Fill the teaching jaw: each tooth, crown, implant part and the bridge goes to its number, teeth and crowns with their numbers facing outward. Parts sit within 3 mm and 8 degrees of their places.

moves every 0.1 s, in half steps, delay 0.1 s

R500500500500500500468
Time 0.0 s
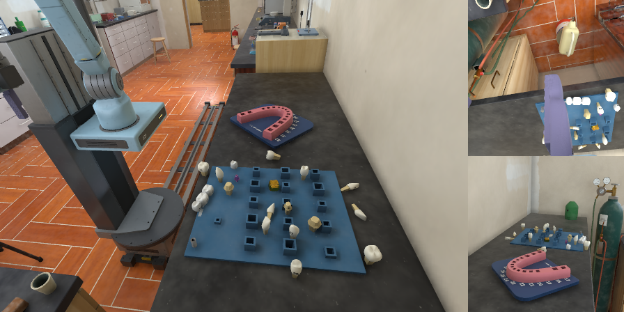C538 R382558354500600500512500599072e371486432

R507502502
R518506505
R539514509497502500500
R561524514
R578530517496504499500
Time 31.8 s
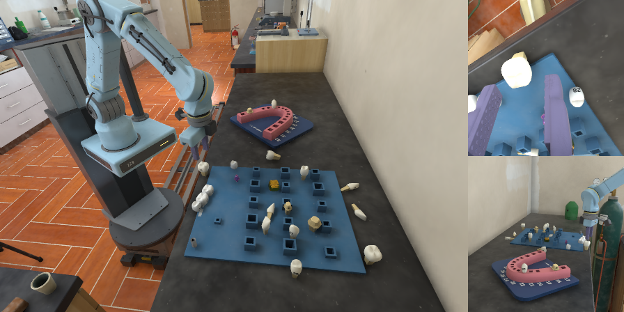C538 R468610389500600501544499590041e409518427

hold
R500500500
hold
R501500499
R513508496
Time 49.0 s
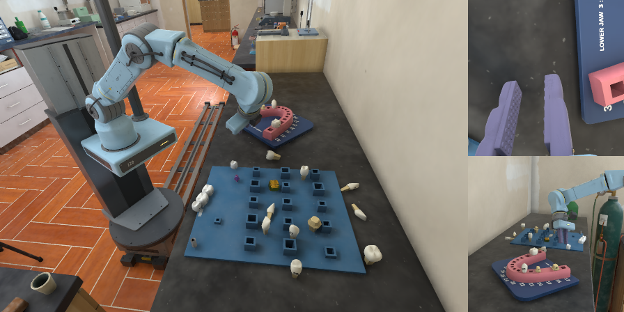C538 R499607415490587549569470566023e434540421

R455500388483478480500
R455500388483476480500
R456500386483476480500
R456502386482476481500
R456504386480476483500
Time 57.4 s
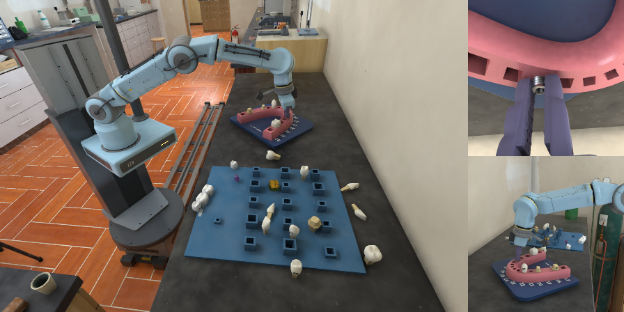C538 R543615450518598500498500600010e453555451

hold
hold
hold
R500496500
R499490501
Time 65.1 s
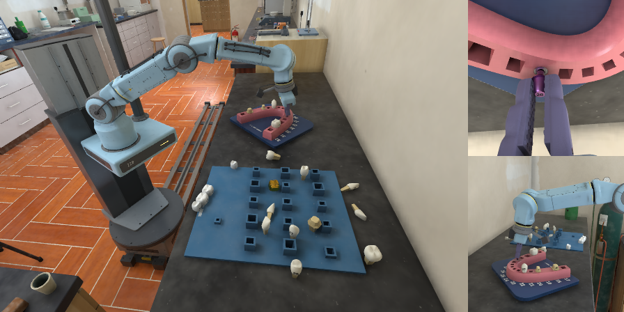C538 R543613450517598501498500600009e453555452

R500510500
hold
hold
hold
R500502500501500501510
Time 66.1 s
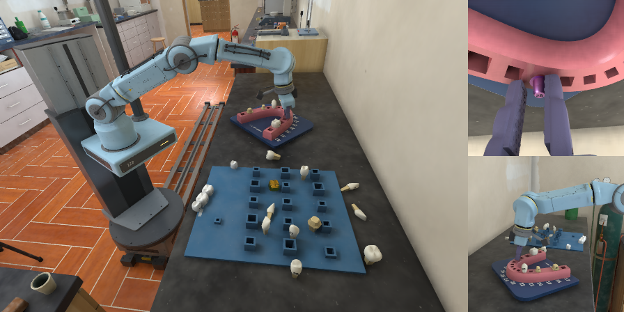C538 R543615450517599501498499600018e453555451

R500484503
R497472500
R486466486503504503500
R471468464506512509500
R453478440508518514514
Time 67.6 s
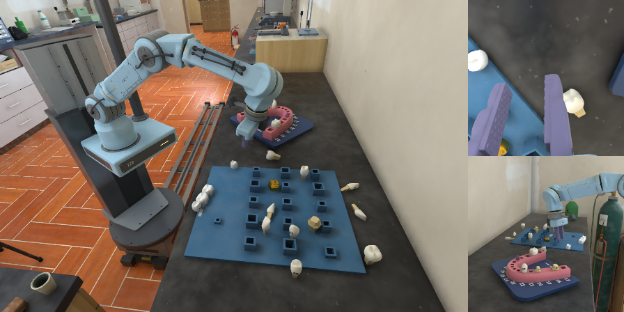C538 R502610399480596517550495587032e440545425

R458512446501514516500
R476508470500508508500
R492504489
hold
R500500500500500500500
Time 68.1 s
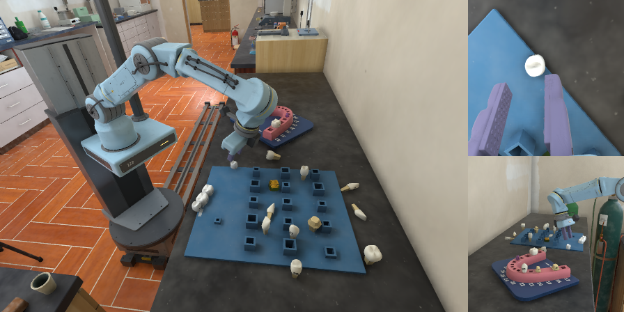C538 R494613389473594520558499581032e439549418

hold
R501506499
R507514496
R506522497
R499526501e497506491
R494526506
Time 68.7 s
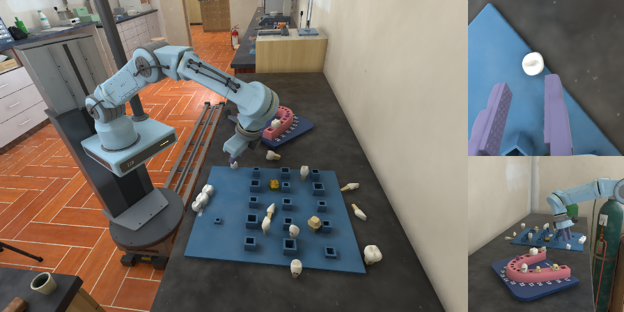C538 R494616388473594520558499581032e439551418

R493524504
R491524506
R493524504
R494518503
R494512500
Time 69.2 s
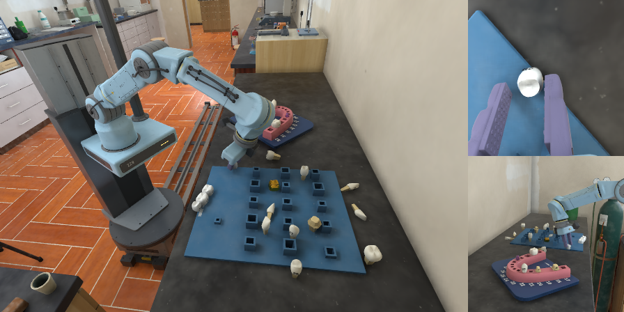C538 R493623389473594520558499581032e439550417

R494504497
hold
R500500500
R500500500500500500468
hold
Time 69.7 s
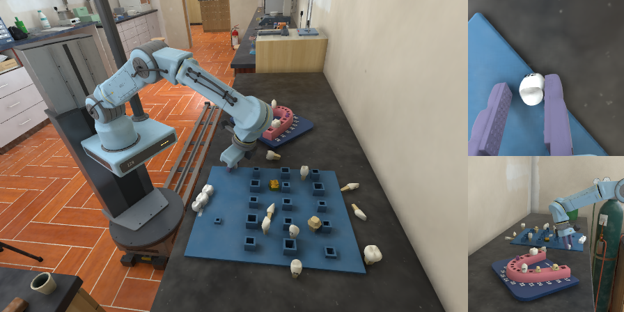C538 R492624389473594520558499581032e438550416

R500500500
hold
hold
hold
R500496500
R501490501501498499500
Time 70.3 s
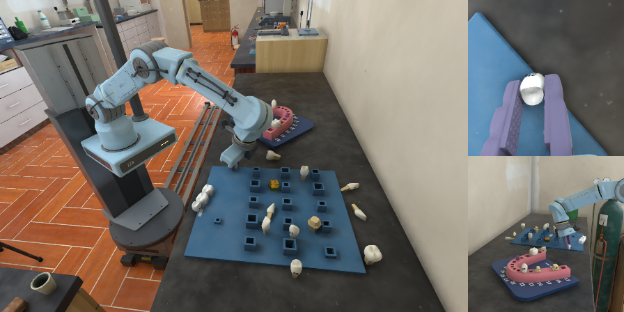C538 R492624389473594520558499581019e438550416

R508482509503488494500
R515478519504474490500
R525476529506456483500
R532480539506442477500
R536484543506434477500
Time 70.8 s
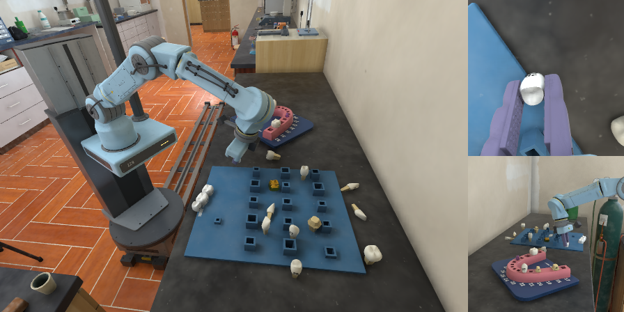C538 R495619393477596518540492591019e437547418

R539482546505430476500
R539482543503430477500
R539482543502428479500
R540482544499428479500
R539482546499428479500
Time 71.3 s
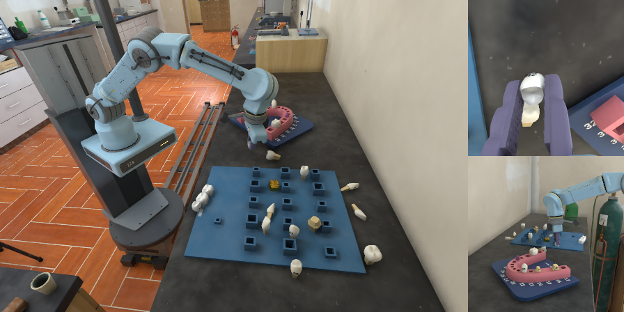C538 R505615405488599510473487595019e437543422

R539482546496428482500
R540482544495428483500
R540482544493428484500
R539482543490428484500
R540482544489426486500
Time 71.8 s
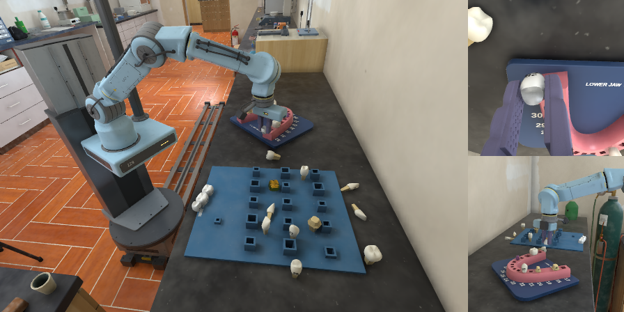C538 R516610417501600502417499556019e437541427

R538482544487428487500
R539488543486430488500
R540492544483430491500
R539498543482430493500
R538502544480428491500
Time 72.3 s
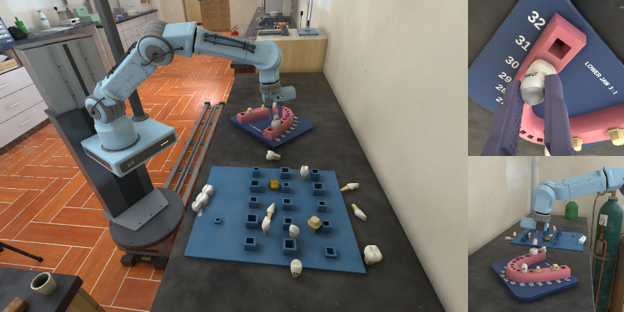C538 R527606430513599494401513488019e440542433

R538502544479430493500
R539504546476430495500
R538508542475434497500
R535510539477438497500
R524508530483456497500
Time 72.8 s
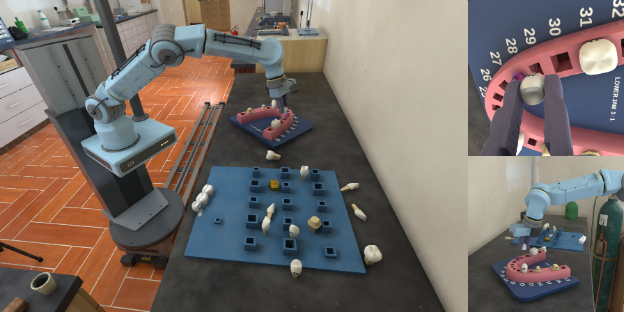C538 R538607442525596486431507428019e445546440

R514506517489474497500
R508504509494486500500
hold
hold
hold
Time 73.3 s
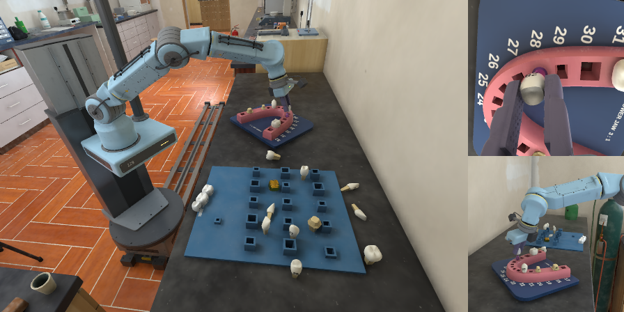C538 R542609446530594484451500413019e447548442

R500506500
R500512500
R500514500
R500514500
R500514500
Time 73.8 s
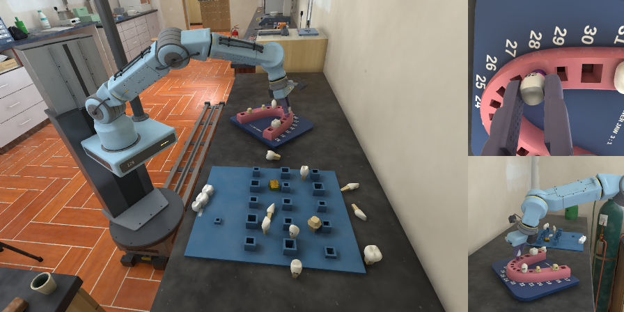C538 R542610446530594484451500413019e448548442

R500514500
R500512500
R500510500
hold
hold
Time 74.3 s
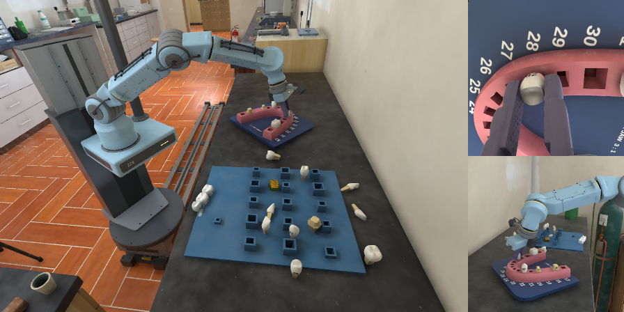C538 R542614446530594484451500413019e448549442

hold
R500500500499500499510
R500500500499500499508
hold
hold
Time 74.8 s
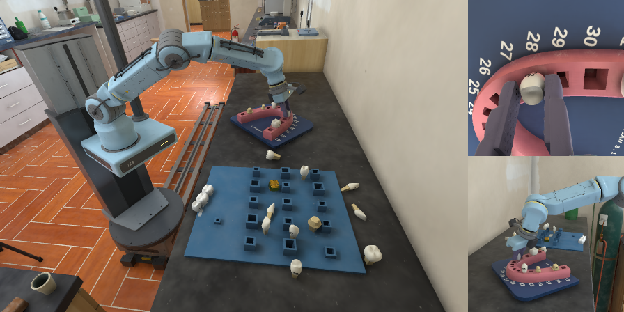C538 R542614446531594483451500413027e448549442

R499498499
R499494499
R499484496
R499472496e494494491
R497464483e492490489
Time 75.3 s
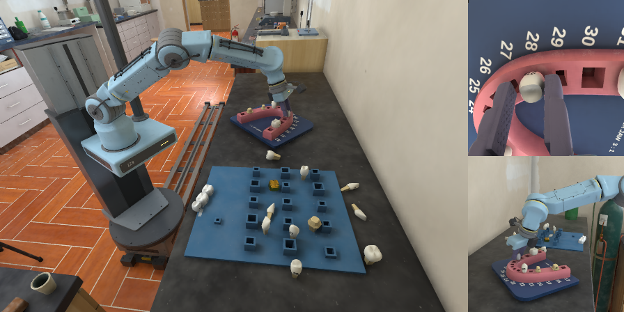C538 R542613446530594483451500413027e448548442

R496466465497502497500e487484487
R495474438493506493511
R493488409492508491500
R490498387489508489500
R489502380487508487500
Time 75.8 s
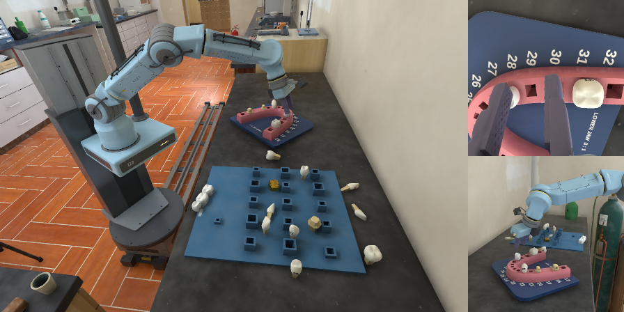C538 R540605433534592478448499415036e444544436

R488502378487510487500
R488504375487510487500
R488504378487510487500
R486502377486510486500
R486502380487508484500
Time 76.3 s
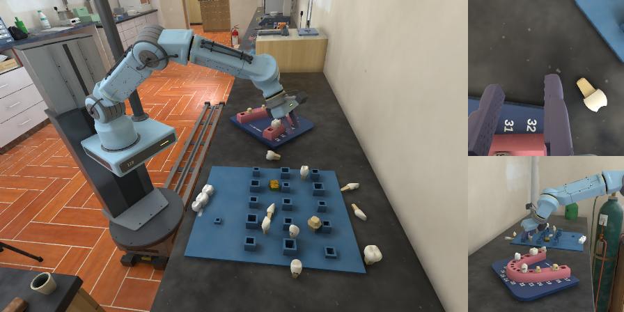C538 R537606399542583464440496420038e438543424

R486502380489508486500
R485504378489508486500e484520452
R485506378487508484500e485524450
R485508381487508484500
R485510381487508484500
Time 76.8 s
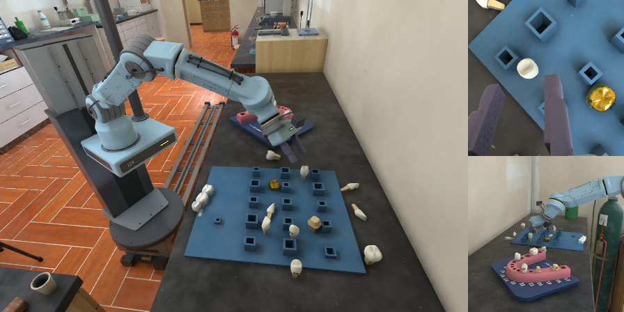C538 R533607365549572451433496426038e433547411

R485512381489508483500
R483512385490506484500
R486512405490506487500
R490508435493504490500
R496504465
